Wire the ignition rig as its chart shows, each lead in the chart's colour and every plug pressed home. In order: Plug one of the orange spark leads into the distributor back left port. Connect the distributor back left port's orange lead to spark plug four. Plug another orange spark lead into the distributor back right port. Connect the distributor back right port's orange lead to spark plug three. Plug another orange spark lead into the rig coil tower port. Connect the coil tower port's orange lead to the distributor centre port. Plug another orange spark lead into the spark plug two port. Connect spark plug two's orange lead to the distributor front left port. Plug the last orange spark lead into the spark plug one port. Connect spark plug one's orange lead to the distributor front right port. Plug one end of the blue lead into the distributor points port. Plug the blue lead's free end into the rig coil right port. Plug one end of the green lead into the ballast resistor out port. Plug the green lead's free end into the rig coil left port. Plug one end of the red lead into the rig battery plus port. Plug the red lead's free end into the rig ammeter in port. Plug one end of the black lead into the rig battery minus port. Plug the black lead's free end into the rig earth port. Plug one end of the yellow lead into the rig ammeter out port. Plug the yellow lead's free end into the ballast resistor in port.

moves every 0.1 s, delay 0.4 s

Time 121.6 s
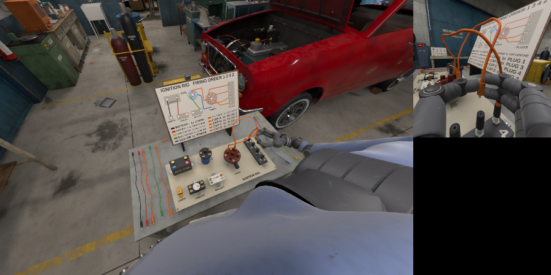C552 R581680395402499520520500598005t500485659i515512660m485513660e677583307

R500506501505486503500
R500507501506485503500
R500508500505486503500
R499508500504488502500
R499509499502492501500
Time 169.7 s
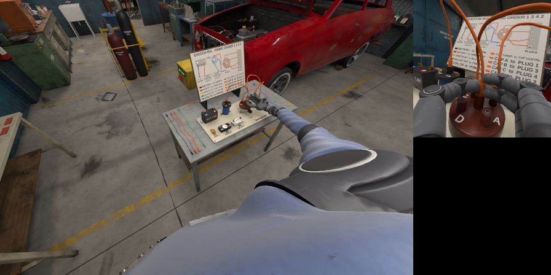C552 R588684506419493558559490580004t500485659i515510661m485513660e624626353

R500497497
R500496497
hold
hold
R499497497
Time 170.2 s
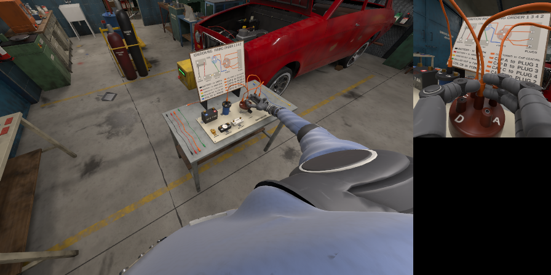C552 R588684506419494559559491580004t500485659i515510661m485513660e624626353

R499497497500500499500t500511492i500492494m500491494
Rt500499498i500504498m500502498
R500498498t500491499i500512499m500509499
Rt500490500i500513500m500511500
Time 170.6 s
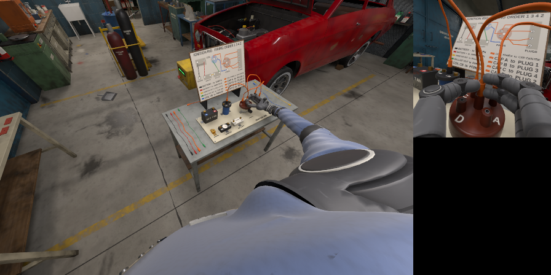C552 R588683505419494559559491580004t500485659i515510661m485513660e625626350

Rt500491501
Rt500497501i500504501m500504501
R500497496i500501500
R507492490t500501500
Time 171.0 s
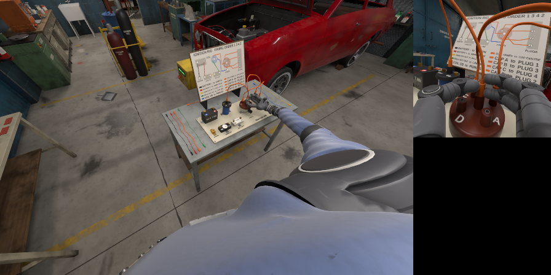C552 R588683505419494559559490580010t500483658i515514659m485515659e626626350

R514487483499499500500
R509480472498495497500
R494477464497490494500
R478479461496486491500
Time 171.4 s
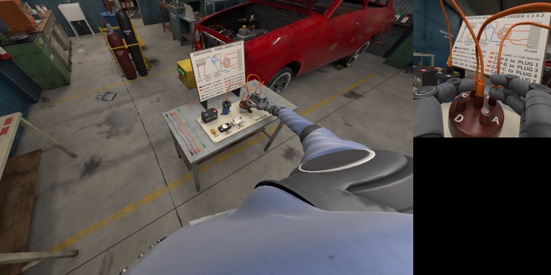C552 R588683505419495559559490580026t500475659i515523660m485524660e626626350

R466486463495484489500
R459490466495483488500
R458493467495482488500
R459494469496483488500
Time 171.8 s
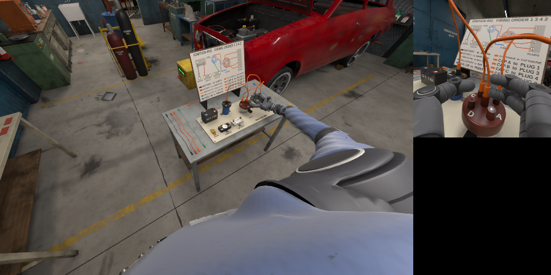C552 R590677495415500553553491584026t500476659i515523660m485524660e639621341

R460494471498483488500
R462494472499484488500
R462494473499484488500
R463495474499485488500
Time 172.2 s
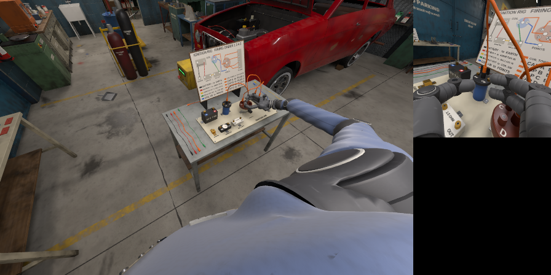C552 R575674481407517534532490594026t500476659i515523660m485524660e649606342

R462495474500485488500
R463495474501484487500
R460495472503483486500e479480530
R457495472504482486500e475482531
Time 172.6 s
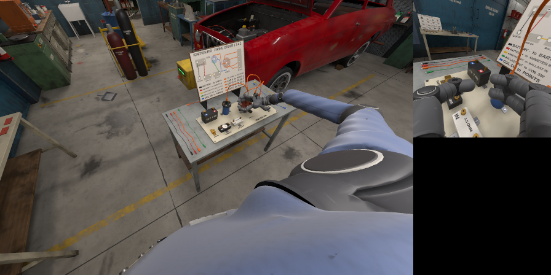C552 R559673469406532513510489599026t500476659i515523660m485524660e649594349

R456496471504482486500e473485530
R456497472505482486500e471488529
R457497473506482486500e470490527
R456497473507482486500e468491528
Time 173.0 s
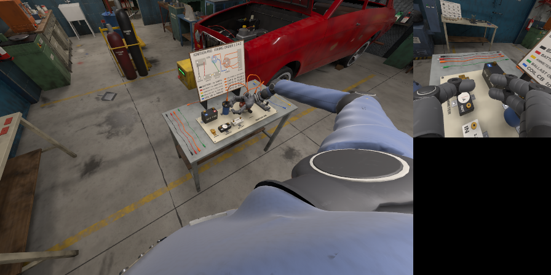C552 R544673458412548495487487598026t500476659i515523660m485524660e644585357

R455498474509482487500e467492528
R455499475510483488500
R454500475510483488500
R454501476511483489500
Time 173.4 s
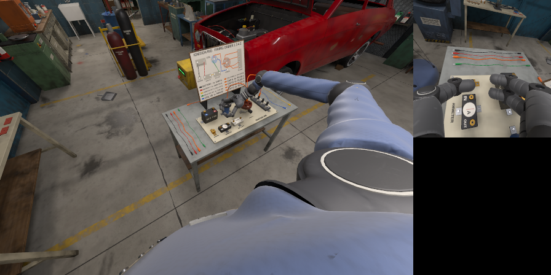C552 R527673446426564480462485591026t500476659i515523660m485524660e636580367

R452502479512484490500
R454504481512485491500
R455504482512486492500e462496521
R462503485511488493500e465497518
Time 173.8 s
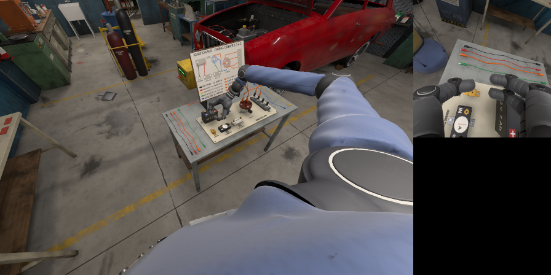C552 R510674436444578473438482577026t500476659i515523660m485524660e625577376

R477501491507493496500e479499510
R492499496
R500498499501500500500
hold
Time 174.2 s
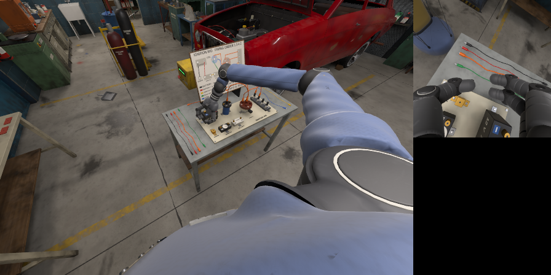C552 R492677429460589477421479558026t500476659i515523660m485524660e611577384

hold
hold
hold
R499499499
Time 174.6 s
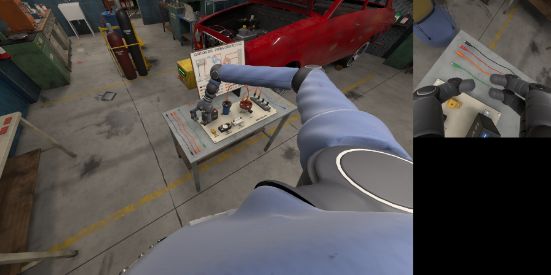C552 R486677427465592480417479551026t500476659i515523660m485524660e606576387

R499500499
R499499499
hold
hold
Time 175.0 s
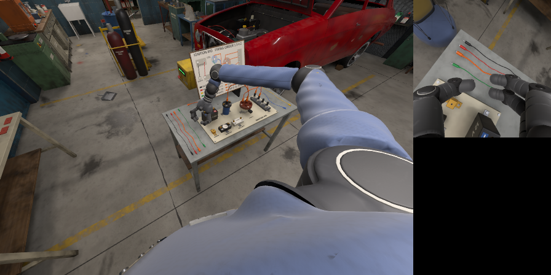C552 R486677427465592481417479551026t500476659i515523660m485524660e606576387

hold
B502498500
B508493500
B516487500
B524480500
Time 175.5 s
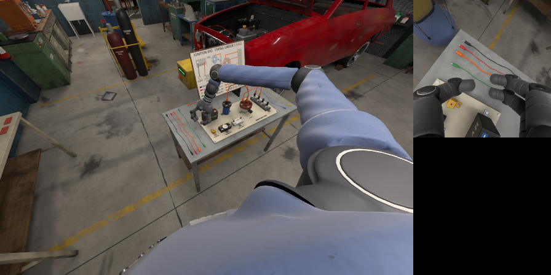C552 R486678427465592481417479551026t500476659i515523660m485524660e605576387

B531474500
B537468500
B542464500
B547461500
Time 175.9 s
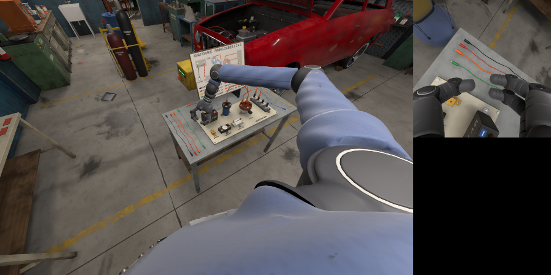C552 R486677428465592481417479551026t500476659i515523660m485524660e606576389

B547461500
B547460500
B546461500
B544463500
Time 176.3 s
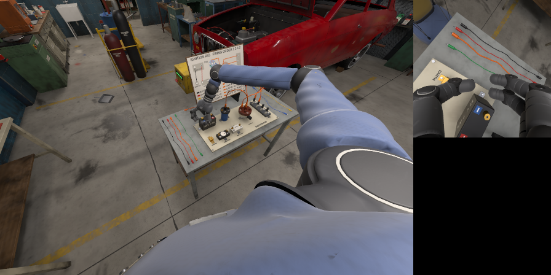C552 R486678428465592481417479551026t500476659i515523660m485524660e606576388

B539468500
B532473500
B525479500
B518485501
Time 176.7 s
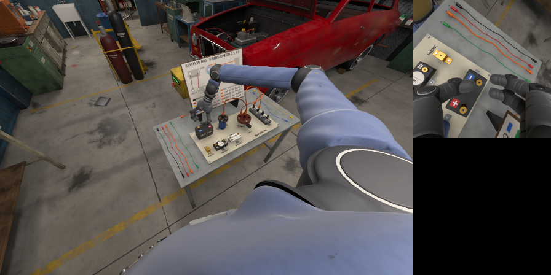C552 R486678427465592481417479551026t500476659i515523660m485524660e606576387

B509492500
hold
hold
hold
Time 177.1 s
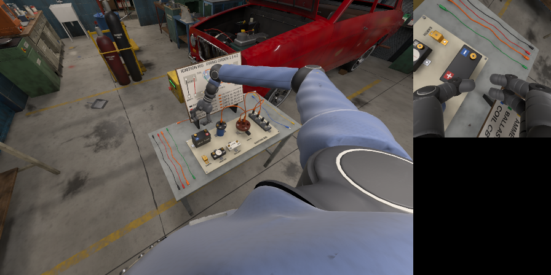C552 R486678426465591480417479551026t500476659i515523660m485524660e605576385

hold
hold
hold
hold
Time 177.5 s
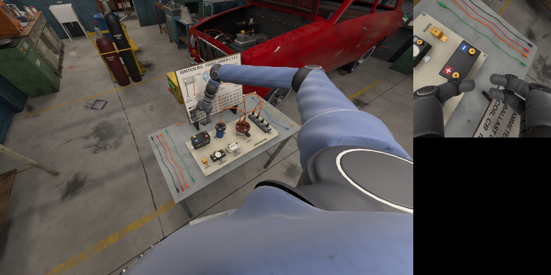C552 R486677426465592481417479551026t500476659i515523660m485524660e606576387

hold
R480502493505494498500
R460506489510488495500
R446509488513484494500
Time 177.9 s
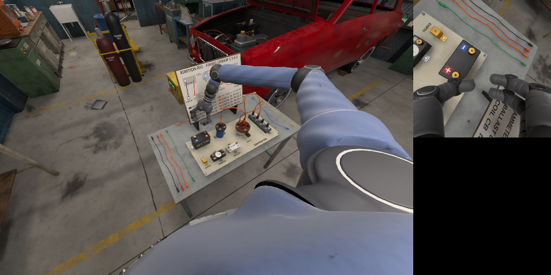C552 R486678427465592480417479551026t500476659i515523660m485524660e605576387

R445510491513484495500e446501517
R446511493512483496500e444501515
R447511495511482496500e441501513
R446512497510482496500e436502511
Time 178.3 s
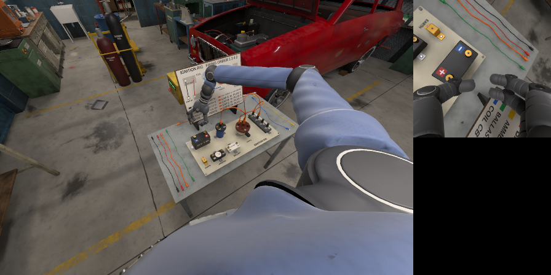C552 R478679426469594484412478543026t500476659i515523660m485524660e597577390

R446513500509482496500e434501508
R445514503507481495500
R446515505506480495500
R446517506505479494500
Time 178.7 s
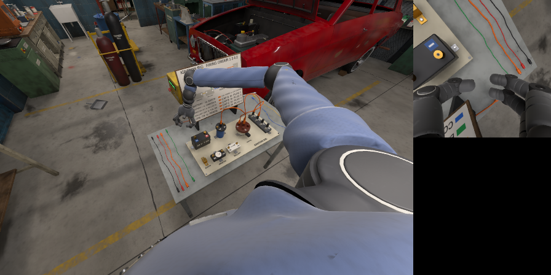C552 R457685424478597493403479516026t500476659i515523660m485524660e575577396

R448518507504479494500
R450520507504481494500
R455522508504483494500
R465523506503486495500
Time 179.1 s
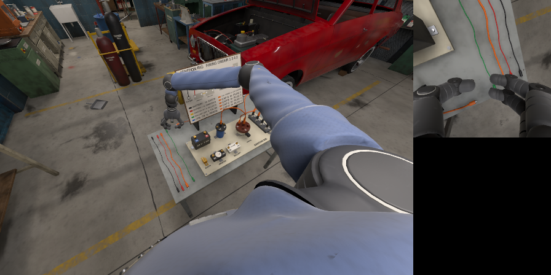C552 R435691426486599497402485487026t500476659i515523660m485524660e546577399

R474522505503489496500
R485520503502494497500
R492516501502497499500
R498510499
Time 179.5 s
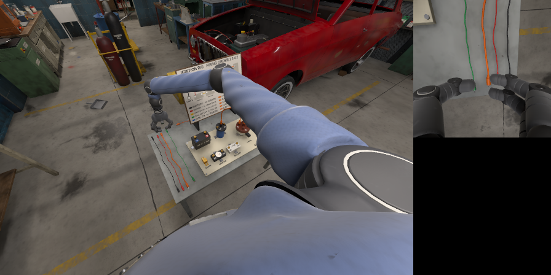C552 R415700429495600498409495460026t500476659i515523660m485524660e514578394

R501504499
hold
hold
hold
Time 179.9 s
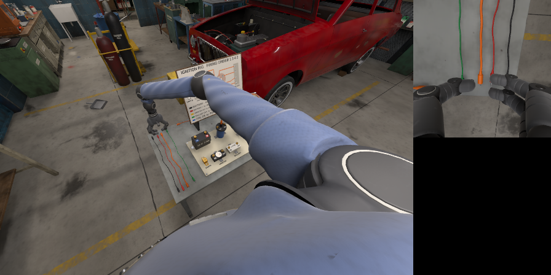C552 R408709432500600499414500450026t500476659i515523660m485524660e498582387

hold
hold
R501498499
hold
R501499499
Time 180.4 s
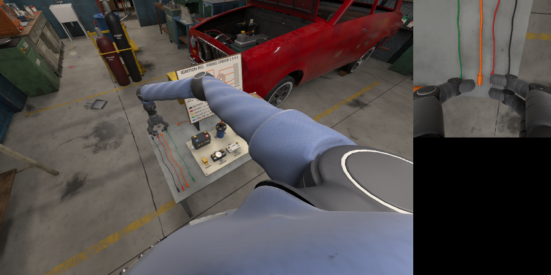C552 R407710432500600500414500450026t500476659i515523660m485524660e498583387

hold
hold
R503503501496499504500
R505509503491499508500
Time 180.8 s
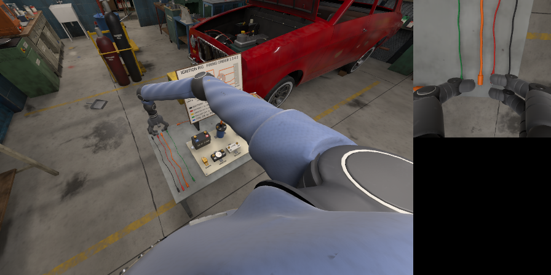C552 R408710432499600500414500450026t500476659i515523660m485524660e498583387

R507514504490499509500
R505515502491499509500
R504517501495500506500
R502515500498500503500
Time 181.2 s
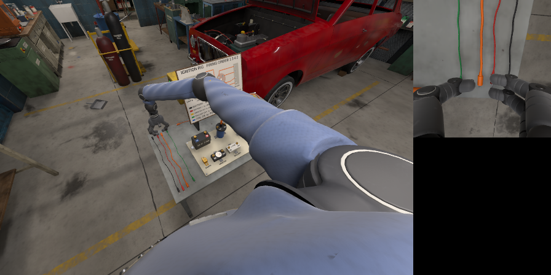C552 R409712433496600496414495449026t500476659i515523660m485524660e500584388

R499512497
R499509498
R500504498
hold
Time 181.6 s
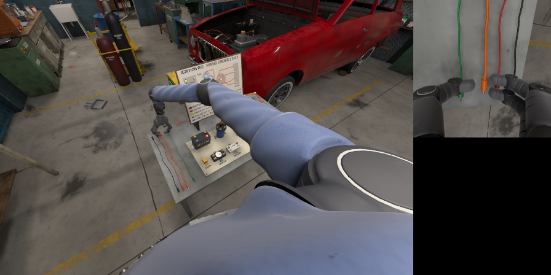C552 R410719433486598486416481450026t500476659i515523660m485524660e503590387

Rt500499501
Rt500498501
hold
R500501498
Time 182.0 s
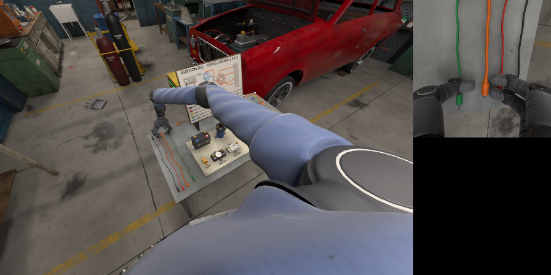C552 R410722434486598486416481450025t500476658i515523660m485524660e502593386

hold
Rt500498502
Rt500497502
R500500498
hold
R501500499
R502500500
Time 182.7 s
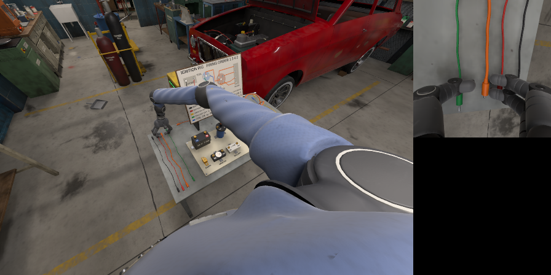C552 R410722434486598486416481450025t500476658i515523660m485524660e502593386

R503500500t500497502
R504501500500500500500
R505501501501500499500
R506502502503500497500m500499500
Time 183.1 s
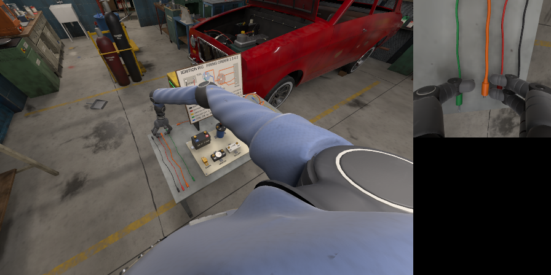C552 R410722434486598486416481450025t500476658i515523660m485524660e502593386

R506504502505500494500
R505505501507500493500
R504506501509500491500
R504505500508500492500
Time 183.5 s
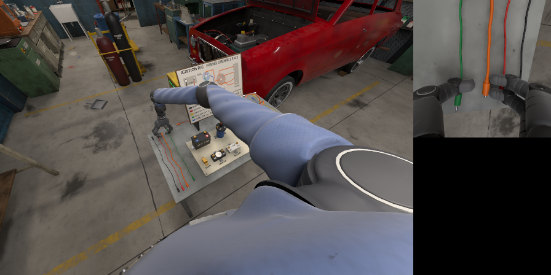C552 R411722435487598487415482450026t500475659i515523660m485524660e502593386

hold
R503503499
Rm500501501
Rt500496503i500500501
